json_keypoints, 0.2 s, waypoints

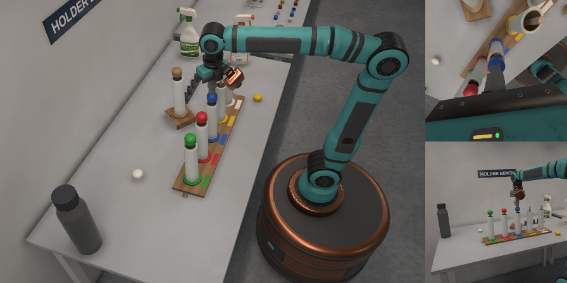R 557 49 264, 1 0 -100, -65 -76 -1, 0. Base. Camera 304 1065 1145, 16 -65 -74, -97 -25 1
{"arm": {"points": [555.9, 48.3, 384.1, 563.5, 56.3, 264.2, 550.5, 41.1, 264.0]}, "base": [0.0, 0.0, 0.000]}

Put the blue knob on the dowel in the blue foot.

{"arm": {"points": [554.6, 44.0, 410.4, 561.3, 51.7, 290.5, 548.2, 36.5, 290.4]}, "base": [0.1, -0.1, 0.000]}
